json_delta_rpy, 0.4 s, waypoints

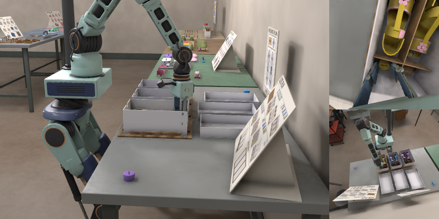R 435 -123 32, -1 0 -100, -50 87 0, 39. Base. Camera 489 -1553 524, -8 95 -29, 100 8 0

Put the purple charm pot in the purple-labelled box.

{"arm": {"position": {"x": -0.2, "y": 0.0, "z": 22.5}, "rotation": {"roll": 0.1, "pitch": -0.3, "yaw": 0.0}}, "base": {"forward": 0.0, "left": 0.1, "turn_left": 0.0}}
